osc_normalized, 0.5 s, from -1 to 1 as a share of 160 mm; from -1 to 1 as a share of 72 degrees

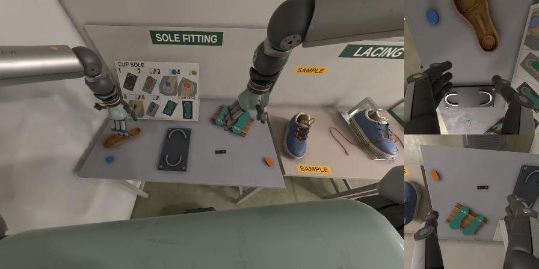R 444 -196 263, 0 0 -100, 0 100 0, 126, tips 0 -75 145, 23 74 147, 0 74 147, -23 74 147. L 556 300 148, -1 0 -100, 97 -26 -1, 77, tips 0 49 145, 23 -45 147, 0 -45 147, -23 -45 147. Base. Camera 127 -6 652, 57 -5 -82, -9 -100 0

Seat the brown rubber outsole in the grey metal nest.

[0.002, 0.003, -0.003, 0.000, 0.000, 0.000, -1.00, 0.000, 0.000, 0.000, 0.000, 0.000, 0.000, 0.000, 0.000, 0.000, 0.000, 0.000, 0.000, 0.231, 0.506, -0.385, 0.006, 0.007, 0.420, -0.08, 0.000, -0.012, -0.003, 0.000, -0.021, -0.001, 0.000, -0.021, -0.001, 0.000, -0.021, -0.001, 0.000, 0.000, 0.000]
